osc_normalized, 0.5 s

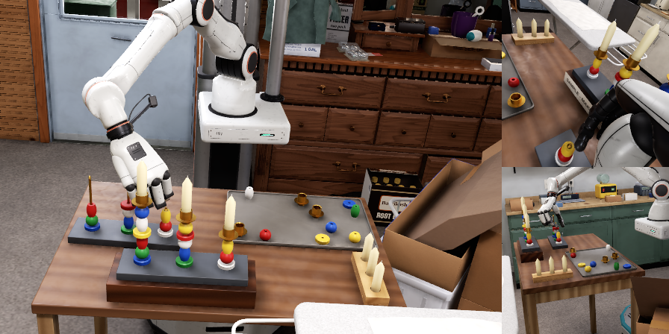R 668 -236 124, -20 20 -96, 87 49 -8, 42, tips 14 -4 176, 28 57 164, 9 62 105, -14 57 94, -30 55 84. Camera 1935 -219 874, -88 14 -45, 12 99 8

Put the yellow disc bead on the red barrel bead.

[0.015, 0.729, -0.104, -0.148, -0.108, 0.251, 0.41, 0.000, 0.006, 0.001, 0.000, 0.000, 0.000, 0.000, 0.000, 0.000, 0.000, 0.000, 0.000, 0.000, 0.000, 0.000]
